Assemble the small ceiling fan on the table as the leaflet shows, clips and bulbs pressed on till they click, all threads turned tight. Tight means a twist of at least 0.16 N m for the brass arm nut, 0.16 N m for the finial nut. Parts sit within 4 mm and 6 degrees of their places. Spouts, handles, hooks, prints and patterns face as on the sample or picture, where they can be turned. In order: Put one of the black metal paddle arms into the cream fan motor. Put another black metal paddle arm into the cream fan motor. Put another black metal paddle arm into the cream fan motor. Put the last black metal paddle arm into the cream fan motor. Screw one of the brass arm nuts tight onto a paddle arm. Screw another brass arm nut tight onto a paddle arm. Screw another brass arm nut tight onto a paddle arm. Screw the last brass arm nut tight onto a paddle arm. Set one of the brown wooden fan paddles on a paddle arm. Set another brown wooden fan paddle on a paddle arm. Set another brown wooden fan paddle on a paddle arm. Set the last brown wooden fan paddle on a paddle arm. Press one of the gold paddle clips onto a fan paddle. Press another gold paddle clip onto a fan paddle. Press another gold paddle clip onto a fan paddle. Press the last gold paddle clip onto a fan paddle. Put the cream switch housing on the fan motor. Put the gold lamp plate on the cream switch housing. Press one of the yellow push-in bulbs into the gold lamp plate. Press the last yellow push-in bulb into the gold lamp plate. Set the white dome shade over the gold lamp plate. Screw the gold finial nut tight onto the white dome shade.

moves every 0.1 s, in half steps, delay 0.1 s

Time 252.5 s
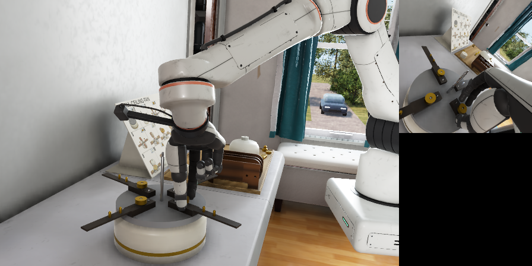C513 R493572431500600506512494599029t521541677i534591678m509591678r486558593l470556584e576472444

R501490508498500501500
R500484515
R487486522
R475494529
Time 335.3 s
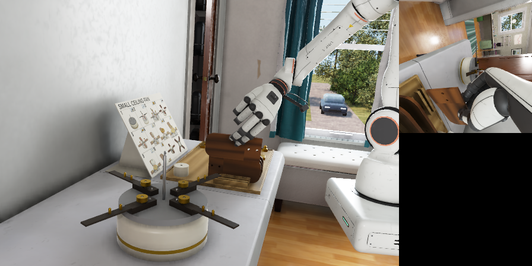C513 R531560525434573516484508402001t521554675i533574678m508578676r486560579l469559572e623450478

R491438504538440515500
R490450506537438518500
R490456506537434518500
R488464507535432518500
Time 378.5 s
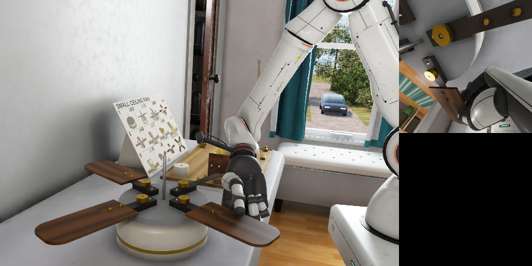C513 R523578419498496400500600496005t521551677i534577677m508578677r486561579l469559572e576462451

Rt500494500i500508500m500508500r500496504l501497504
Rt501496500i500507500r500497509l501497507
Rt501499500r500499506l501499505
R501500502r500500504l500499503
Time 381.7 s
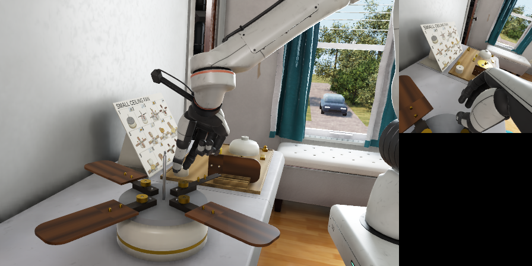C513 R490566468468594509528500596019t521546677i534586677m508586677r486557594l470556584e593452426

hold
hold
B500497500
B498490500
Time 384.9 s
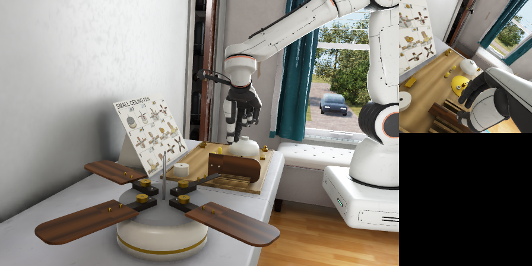C513 R528566540497600501528500596016t521548677i534585678m509585678r485557594l470556584e617452504

R508514499
hold
hold
R500498500
hold
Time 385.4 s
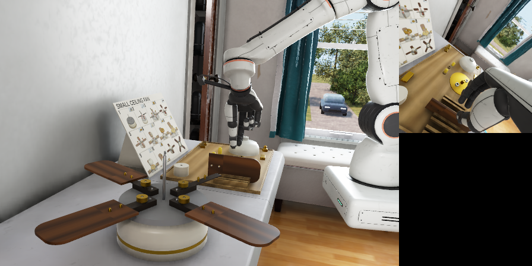C513 R530568540500600500528500596016t521548677i534585678m509585678r485557594l470556584e615452504

hold
R500518500
R500538500
R503552501
R503552501
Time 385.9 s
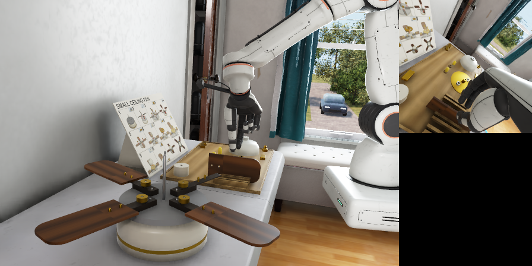C513 R530572540500600500528500596016t521548677i534585678m509585678r485557594l470556584e612453504

R503542501
R502526499
R502510499
hold
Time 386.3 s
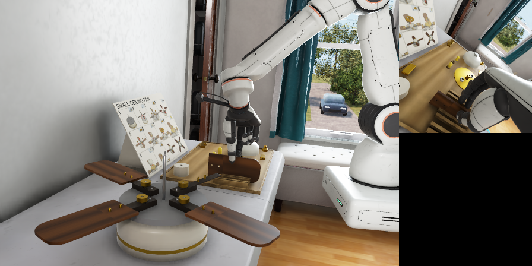C513 R530581540500600500528500596016t521548677i534585678m509585678r485557594l470556584e607454504

hold
Rt500503500i500498500m500498500
Rt500505500i500496500m500496500
Ri500496500m500496500
Rt500505500i500496500m500496500
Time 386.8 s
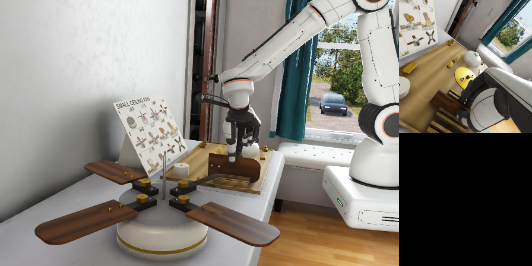C513 R530582540500600500528500596012t521550677i534583678m509583678r485557594l470556584e607454504

Rt500504500i500496500m500496500
Rt500504500i500496500m500496500
Rt500500499i500495500m499500500
Rt500504498i500499499m499499499
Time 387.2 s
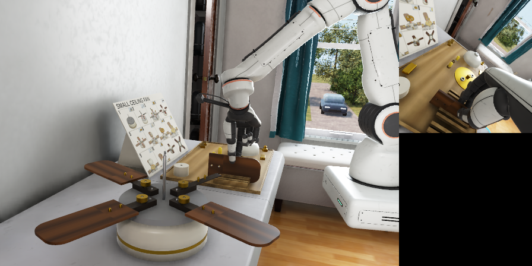C513 R530582540500600500528500596003t521554677i534579678m509579678r485557594l470556584e607454504

Rt501511496i499497498m499496498r500501497l500500498
Rt502519494i498495497m500492497r500500496l501500496
Rt502519494i498492497m500491496r500500496l501501496
Rr500500496l501501496
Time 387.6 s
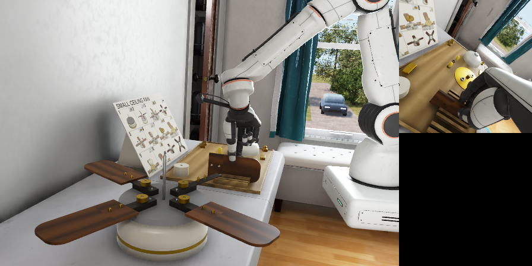C513 R530582540500600500528500596001t522556676i534578678m509579678r486557591l470556582e607454504

Rr500501496l501501496
Rt501516494i498491497r500501496
Rr500501496l500501497
R501488502r500501496l500501497
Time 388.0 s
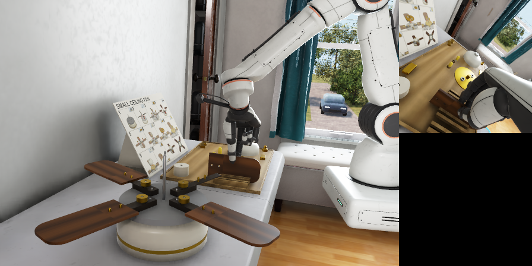C513 R530582540500600500528500596000t522557676i534579678m509578678r486558586l470557578e607454504

R501476502
R500458500r500501496l500501497
R502448499
R502452499498498501500
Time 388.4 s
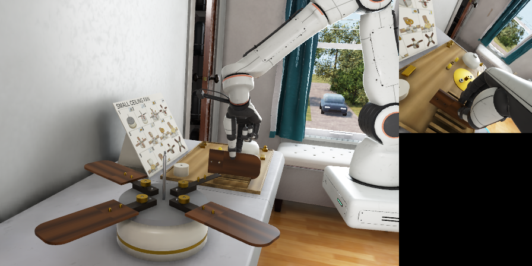C513 R530577540500600500528500596000t522557676i533578678m509578678r486559582l469558574e610453504

R501466502r499502499l500501499
R501482502500500500500
hold
hold
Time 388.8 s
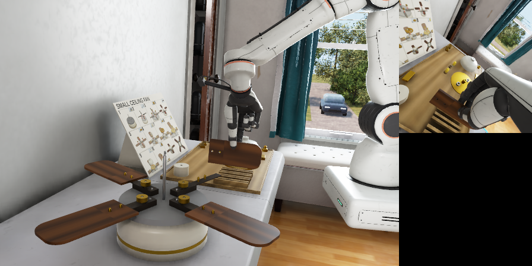C513 R530569540499600500527501596000t522557676i533578678m509578678r485560580l469560572e615452504

hold
R497488497494498491500
R491478493488494481500
R484476487476490466500
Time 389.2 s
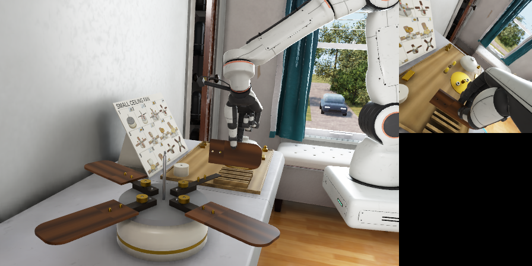C513 R530569539502600498527501596000t522557676i533578678m509578678r485560580l468560572e614452504

R478480483465486456500
R475486480454482454500
R474492478446478457500
R476496477440476461500
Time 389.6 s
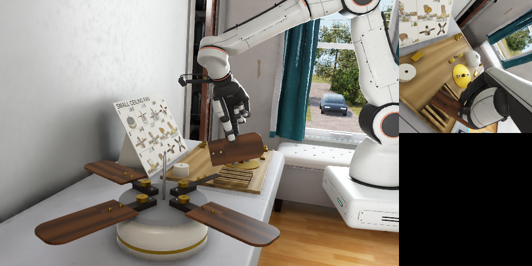C513 R527564535532592477520518596000t522557676i533578678m509578678r485560580l468560572e600457507

R478500476436478467500
R479502474432478475500
R482504471431478482500
R482504466427478488500
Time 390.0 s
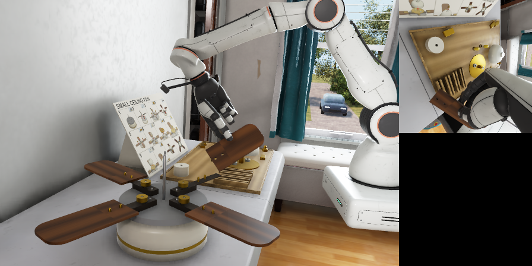C513 R523562528559563449513556582000t522557676i533578678m509578678r485560580l468560572e581468515

R482504464427480494500
R479504459427482501500
R477504453429484504500
R475504443433486509500
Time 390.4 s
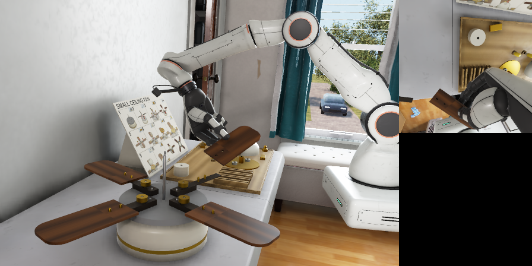C513 R519562519572527436506590543000t522557676i533578678m509578678r485560580l468560572e570480522

R473504431441488513500
R468504418462494508500
R463506405483500505500
R463510407496502501500t502516495m499490495r500501499
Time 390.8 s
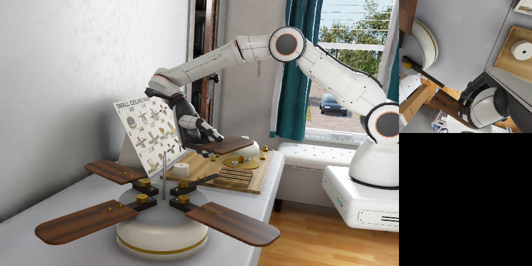C513 R513562504577505437497600504000t522557676i533578678m509578678r485560580l468560572e562490523

R468516418
R478520440
R489520468
R497514488
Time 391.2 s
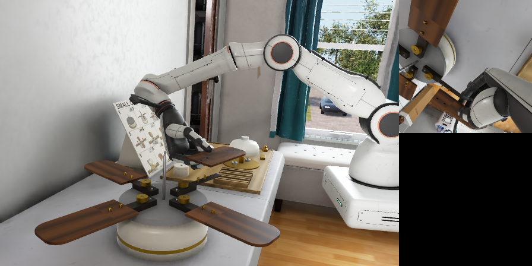C513 R505565487578504437496600502000t522557676i533578678m509578677r486561579l468560572e557496516

hold
hold
hold
R504512500497504499500
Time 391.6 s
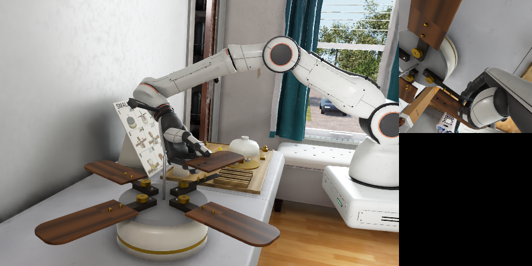C513 R505567486577504436496600502000t522557676i533578678m509578677r486561579l468560572e557496515

R507526502496506495500
R507532502
R504528500
R504522499
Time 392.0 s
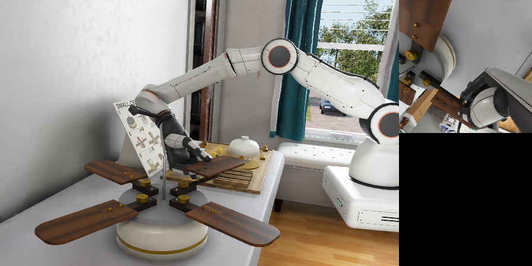C513 R505572486575501434498600500000t522557676i533578678m509578677r486561579l468560572e556498516

R503520501
R502514499504500499500
R502512499505500496500
R502506499
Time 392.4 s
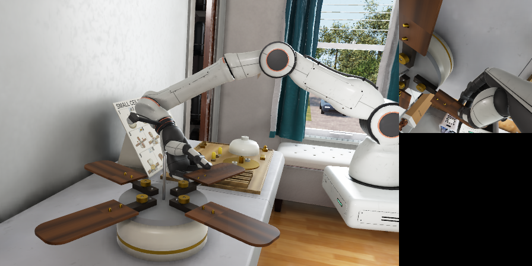C513 R506576486575501434499600501000t522556676i533578678m509578677r486561579l468560572e555501516

R503502501502500499500
hold
hold
Rt501512496i499495498m499493497
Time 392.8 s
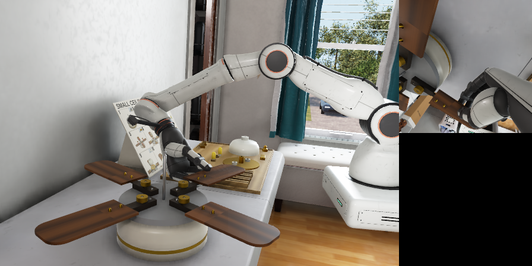C513 R506577486575501434500600503000t522556676i533578678m509578677r486561579l468560572e554501516

Rt500504499i500498499m500498499
Rt500499500i500501500m500501500
Rt500499500i500501500m500501500
Rt500498500i500502500m500502500
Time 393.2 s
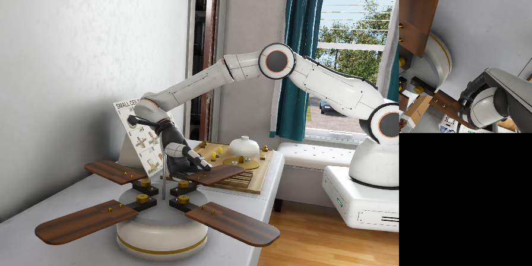C513 R506577486575501434500600503002t521555677i534579678m509579678r486561579l468560572e554501516

Rt500498500i500503500m500502500
Rt500494500i500506500m500506500r500499502l500499502
Rt500487499i500511500m500511500l500500504
Rt500489500i500509500m500509500r500497508l501498505
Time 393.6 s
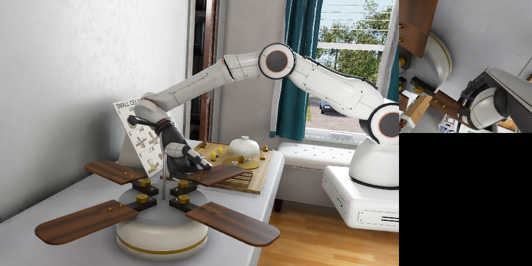C513 R506577486575502434500600503009t521552677i534582678m509582678r486561580l468560572e554501516

Rt500494500r500498505l502497508
Rr500496506l501498505
Rr500497505l500500504
Rr500498504l500500502
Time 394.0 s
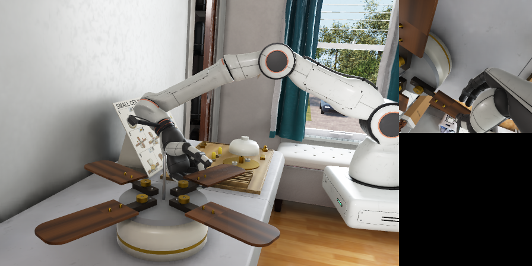C513 R506577486575502434500600503028t521542677i534591678m509591678r486557587l469556580e554501516

Rr500500503l501500502
Rr500501502
Rr500501502l501499502
Rr500501502
R502496499r500501502
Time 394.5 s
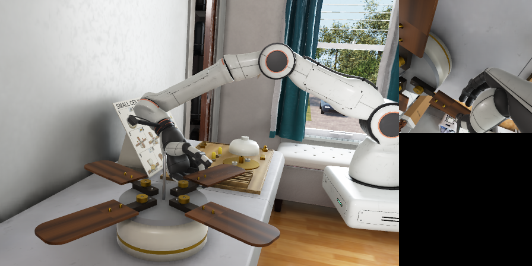C513 R506577486575502434500600503028t521542677i534591678m509591678r486556592l470556584e554501516

hold
hold
R499498503
R489498511
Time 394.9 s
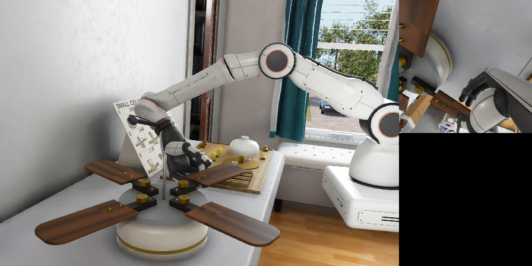C513 R506577486575502434500600503028t521542677i534591678m509591678r486557594l470556584e554501516

R478500521
R467500530
R465496535
R484490536505504496500
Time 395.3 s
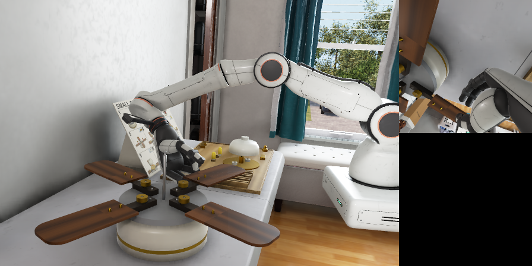C513 R500577491576502435500600503028t521542677i534591678m509591678r486557594l470556584e552508518

R509482539512512493500
R534476560526522485500
R553476585541532479500
R565480604551538476500
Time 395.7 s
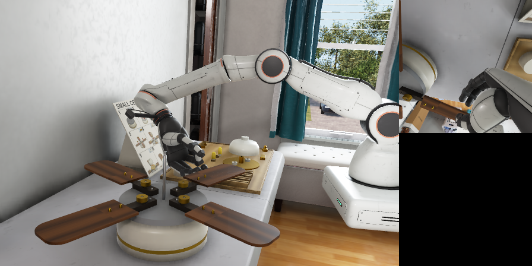C513 R502574501567506426510598517028t521542677i534591678m509591678r486557594l470556584e554505522

R570482612554542474500
R571486614556544474500
R572488611556544474500
R574490611556544474500
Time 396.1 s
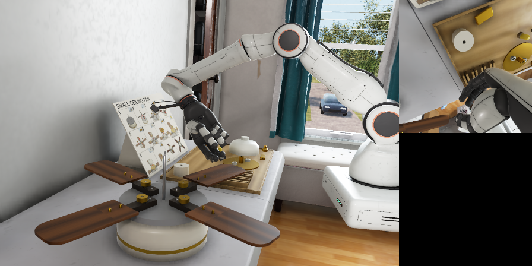C513 R516572525542528413539580545028t521542677i534591678m509591678r486557594l470556584e567486529

R573492609554544474500
R574492611554546474500
R572494605553546477500
R572496605555548476500
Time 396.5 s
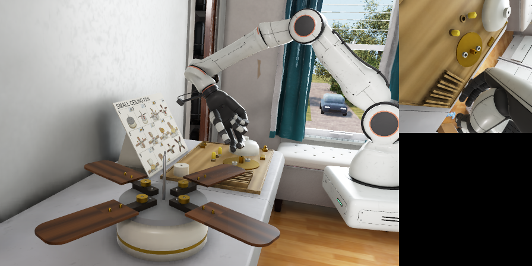C513 R530571549518556419570551551028t521542677i534591678m509591678r486557594l470556584e580475534

R570498601553548477500
R571502603554550479500
R570504601555550481500
R571508603555550481500
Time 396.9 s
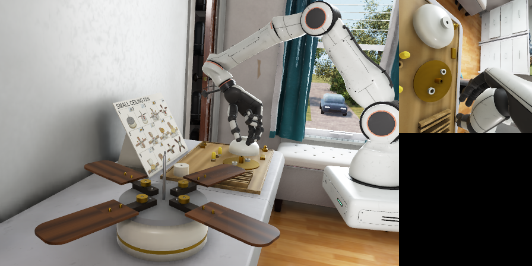C513 R544573572501582443592521533028t521542677i534591678m509591678r486557594l470556584e589469536

R568512602555550481500
R564518597554550483500
R559524591551548486500
R551530575543540489500
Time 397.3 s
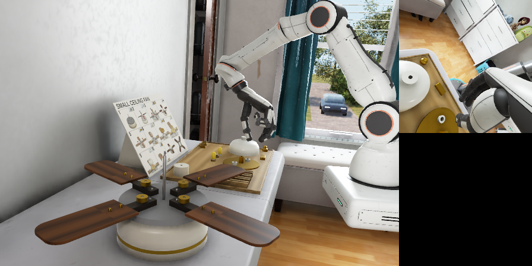C513 R558577595497598479600503500028t521542677i534591678m509591678r486557594l470556584e594468539

R538532558533532491500
R523530536521520494500
R511524517510508498500
R504512505
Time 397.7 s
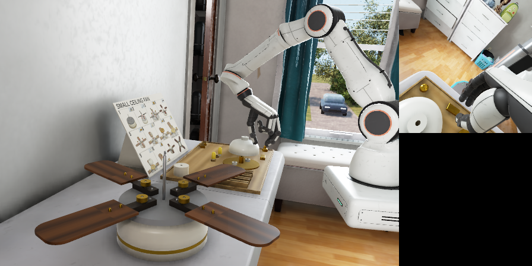C513 R565584607500600499598500480028t521542677i534591678m509591678r486557594l470556584e595470544

R503502501502500499500
hold
hold
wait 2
R501498497
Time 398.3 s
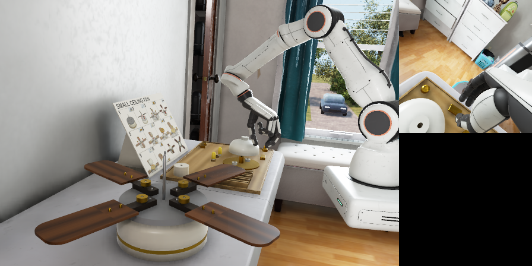C513 R566585608500600500598500479028t521542677i534591678m509591678r486557594l470556584e594471545

hold
R501498497
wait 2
R509514496
R517530495
R517544495
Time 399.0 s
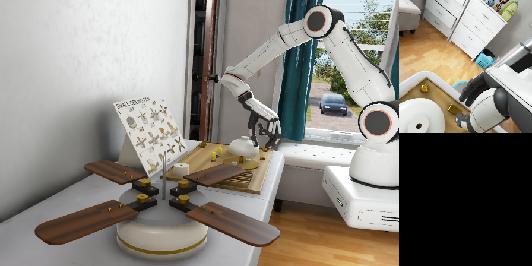C513 R567587607500600500598500479028t521542677i534591678m509591678r486557594l470556584e594471545

R509546496
R501538497500498500500
R496524500
R496514500
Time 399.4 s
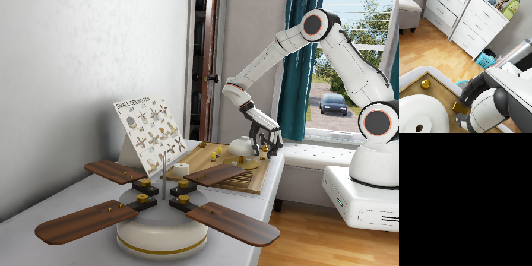C513 R568596607501600500598499480028t521542677i534591678m509591678r486557594l470556584e593473547

R499508498
R501506497
hold
Rt500498500
hold
Rt500500501i500499500m500498500
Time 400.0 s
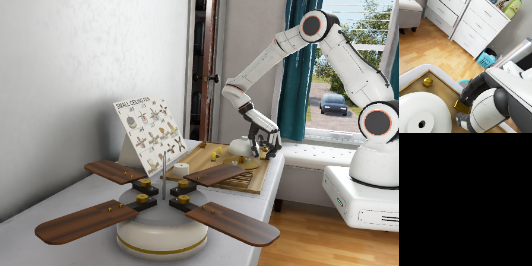C513 R567597607500600500598500480026t521543676i534591678m509591678r486557594l470556584e592474547

Rt500502501i500496501m500496501
hold
Rt500504500i500495500m500496500
Ri500497499m500498499r500500499
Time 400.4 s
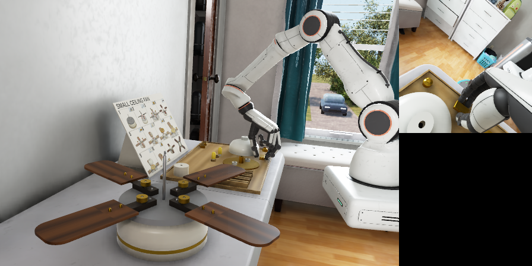C513 R567597607500600500598500480023t521544677i534589679m509587678r486557594l470556584e592474547

Rt501507498i500496498m500497498r500500496l500500497
Rt501507498l501500496
Rr500500496
R506506498m500499500r500500496l501501496
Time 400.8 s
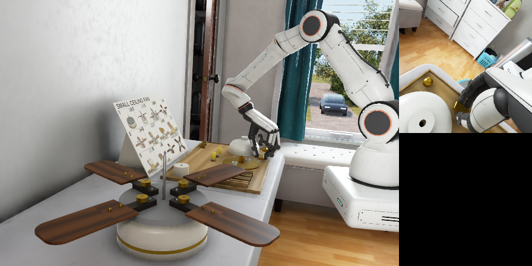C513 R567597607499600501598501480018t521546676i534585677m509585677r486557590l470556581e592474547

Rr500500496
Rr500501496l500501497
Rl500501498
Rr500502498l500501498
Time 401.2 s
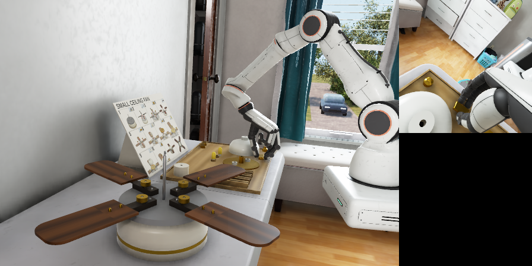C513 R567597607499600501598501480018t521546676i534585677m509585677r486557586l470557577e592474547

R506504498
R506500498r499502499
R506492498i499499500r499501499
R503478497
R501458497t500504499m500498499
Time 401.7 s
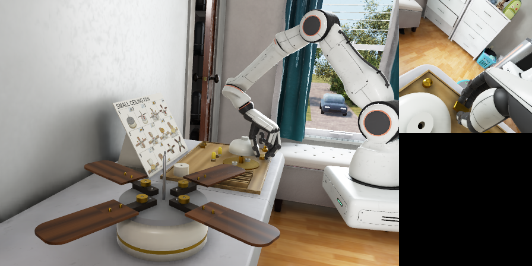C513 R568596607500600500598500480018t521547676i534586677m509585677r486559584l469558576e592474547

R501446497
R502452499
R500466500
R502482499
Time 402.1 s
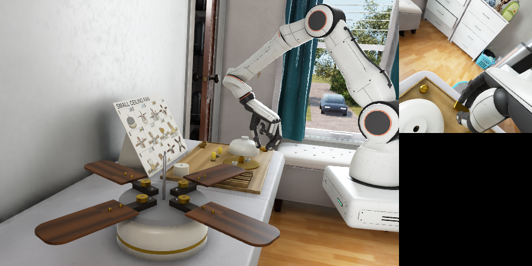C513 R568587607500600500598500480017t521547676i533586678m509585677r486559584l469558576e595470544

hold
hold
hold
R497482493500498500500
R493462481499492503500
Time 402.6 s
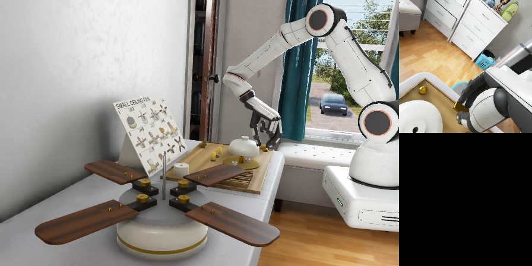C513 R568585607500600500598500480017t521547676i533586678m509585677r486559584l469558576e595470544

R482446453500474504500
R469440422500458504500
R460444398500446504500
R455454387500440504500
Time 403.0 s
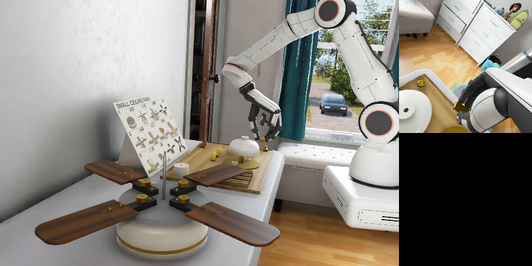C513 R563575598498600499600502499017t521547676i533586678m509585677r486559584l469558576e600462533

R451464382500436504500
R449468381498436505500
R449474382495436504500
R449478381497436503500
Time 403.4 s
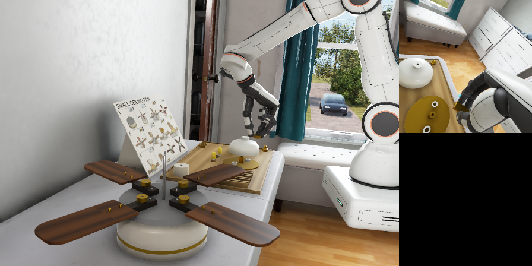C513 R552567572495600498589505544017t521547676i533586678m509585677r486559584l469558576e610454515

R449482382497436503500
R449484381497434503500
R449486381496434501500
R447488381496434501500
